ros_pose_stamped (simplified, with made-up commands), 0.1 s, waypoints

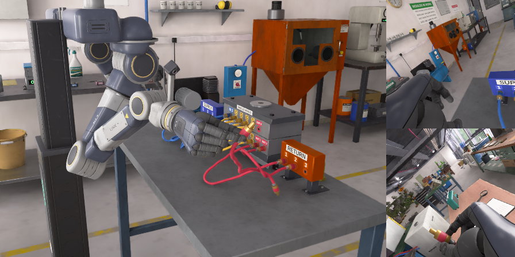R 155 -609 1200, 82 -53 -22, -54 -84 0, 5, tips 17 31 125, 16 58 125, 7 45 63, -10 43 56, -22 42 51. L 448 471 1087, 42 1 -91, -72 -61 -34, 19, tips 15 -23 124, 15 -71 126, 7 -44 74, -10 -41 66, -22 -39 59. Base. Camera -255 -1199 1445, 44 84 -31, 89 -46 0
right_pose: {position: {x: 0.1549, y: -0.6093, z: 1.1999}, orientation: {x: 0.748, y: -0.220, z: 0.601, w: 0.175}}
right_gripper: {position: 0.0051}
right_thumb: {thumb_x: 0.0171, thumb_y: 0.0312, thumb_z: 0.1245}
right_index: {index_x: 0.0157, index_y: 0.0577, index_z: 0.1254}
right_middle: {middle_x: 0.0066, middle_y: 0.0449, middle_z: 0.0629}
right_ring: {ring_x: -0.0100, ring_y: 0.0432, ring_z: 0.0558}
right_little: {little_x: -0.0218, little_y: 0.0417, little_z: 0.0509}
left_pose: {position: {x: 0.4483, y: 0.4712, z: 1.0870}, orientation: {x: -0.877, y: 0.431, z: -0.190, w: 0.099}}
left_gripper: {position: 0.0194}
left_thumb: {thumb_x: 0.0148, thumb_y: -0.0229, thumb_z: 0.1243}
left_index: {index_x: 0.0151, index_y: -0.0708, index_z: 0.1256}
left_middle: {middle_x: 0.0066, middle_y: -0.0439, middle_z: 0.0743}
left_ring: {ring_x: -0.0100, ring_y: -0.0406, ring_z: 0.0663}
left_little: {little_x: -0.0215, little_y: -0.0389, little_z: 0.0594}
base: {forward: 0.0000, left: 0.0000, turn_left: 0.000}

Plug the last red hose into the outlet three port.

right_pose: {position: {x: 0.1373, y: -0.6197, z: 1.2217}, orientation: {x: 0.748, y: -0.213, z: 0.606, w: 0.170}}
right_gripper: {position: 0.0000}
right_thumb: {thumb_x: 0.0173, thumb_y: 0.0566, thumb_z: 0.1146}
right_index: {index_x: 0.0206, index_y: 0.0347, index_z: 0.1149}
right_middle: {middle_x: 0.0066, middle_y: 0.0446, middle_z: 0.0629}
right_ring: {ring_x: -0.0101, ring_y: 0.0435, ring_z: 0.0556}
right_little: {little_x: -0.0212, little_y: 0.0410, little_z: 0.0512}
left_pose: {position: {x: 0.4480, y: 0.4713, z: 1.0871}, orientation: {x: -0.878, y: 0.430, z: -0.186, w: 0.100}}
left_gripper: {position: 0.0205}
left_thumb: {thumb_x: 0.0147, thumb_y: -0.0230, thumb_z: 0.1243}
left_index: {index_x: 0.0153, index_y: -0.0717, index_z: 0.1261}
left_middle: {middle_x: 0.0066, middle_y: -0.0440, middle_z: 0.0745}
left_ring: {ring_x: -0.0100, ring_y: -0.0406, ring_z: 0.0665}
left_little: {little_x: -0.0216, little_y: -0.0389, little_z: 0.0597}
base: {forward: 0.0000, left: -0.0002, turn_left: 0.000}
